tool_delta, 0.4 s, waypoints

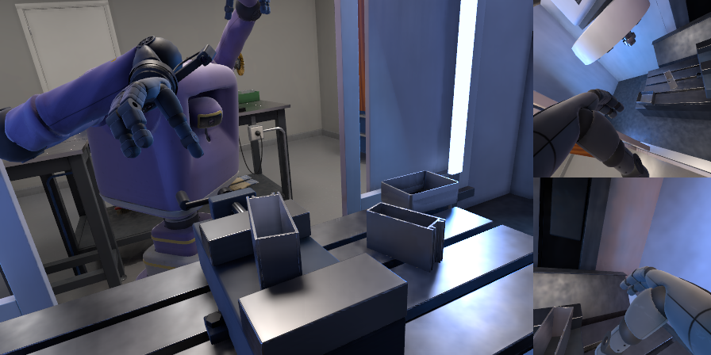R -123 79 376, 37 80 -48, -36 -35 -86, 83, tips 17 -11 104, 26 92 107, 7 92 107. L -37 -124 910, 0 100 0, -93 0 38, 83, tips 17 11 104, 26 -92 107, 7 -92 107. Camera 336, -4 33 94, 99 11 0

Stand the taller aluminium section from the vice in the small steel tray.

R535489543488503556499t500503501i500496500m500496500 L500499500500500500500
